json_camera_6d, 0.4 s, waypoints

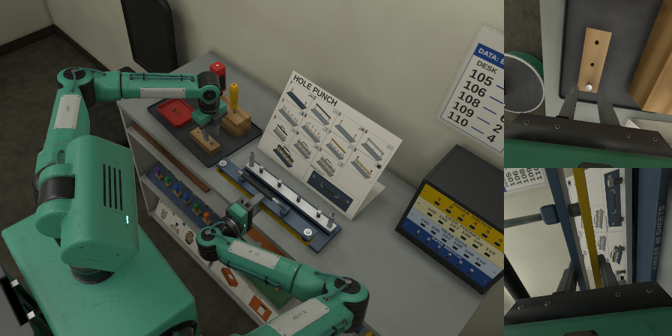R 35 86 1233, 68 -55 48, -4 63 78, 33. L -139 -115 1462, -3 63 77, 74 -50 44, 32. Base. Camera 1151, 3 -63 -78
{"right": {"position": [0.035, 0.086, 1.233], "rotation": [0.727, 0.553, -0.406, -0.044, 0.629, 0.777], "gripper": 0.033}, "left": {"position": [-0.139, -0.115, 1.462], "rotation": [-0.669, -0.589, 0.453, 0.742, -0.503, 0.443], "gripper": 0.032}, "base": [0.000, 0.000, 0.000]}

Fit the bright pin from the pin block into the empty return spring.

{"right": {"position": [0.035, 0.085, 1.232], "rotation": [0.727, 0.553, -0.406, -0.042, 0.627, 0.778], "gripper": 0.000}, "left": {"position": [-0.139, -0.095, 1.487], "rotation": [-0.669, -0.591, 0.451, 0.743, -0.504, 0.441], "gripper": 0.032}, "base": [0.000, 0.000, 0.000]}
